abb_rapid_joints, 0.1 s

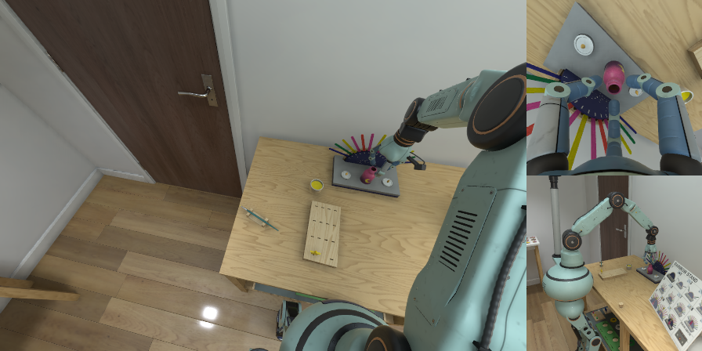R joints 10 42 88 2 45 -115, 560 -100 129, 2 1 -100, -22 98 0, 40, tips 0 -28 147, 24 14 147, -24 14 147. Torso joints 317. Base. Head 12 57. Camera 37 225 756, 53 11 -84, 21 -98 0
MoveAbsJ [10.4,42.4,87.6,2.2,44.7,-114.7], vmax, fine, tool0;
g_MoveTo 39.7;
Set_thumb [0.0,-28.0,146.9];
Set_index [24.1,13.5,146.6];
Set_middle [-24.2,13.8,146.9];
Set_torso [317.0];
Set_base [0.0,0.0,0.0];
Set_head [12.1,57.0];

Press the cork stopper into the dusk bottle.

MoveAbsJ [14.5,38.1,93.2,2.5,43.6,-113.0], vmax, fine, tool0;
g_MoveTo 39.9;
Set_index [24.1,13.7,146.5];
Set_middle [-25.0,14.5,146.9];
Set_base [-0.1,0.0,0.0];
Set_head [12.0,56.9];
